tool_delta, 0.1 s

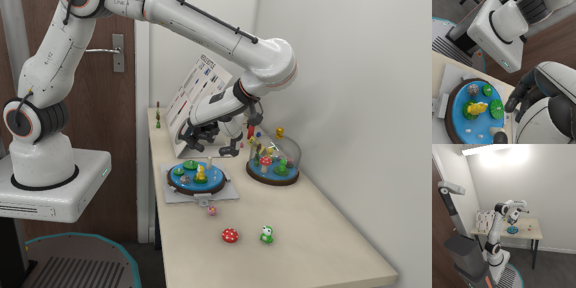R 24 358 723, 12 94 31, -96 3 26, 21, tips 24 37 154, 24 96 157, 9 62 105, -14 57 94, -30 56 84. Base. Camera 1233, 4 42 91, 100 -9 0

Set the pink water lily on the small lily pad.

R519494495495511484499t500500500i500500500m500500500r500500500l500500500 B500500500
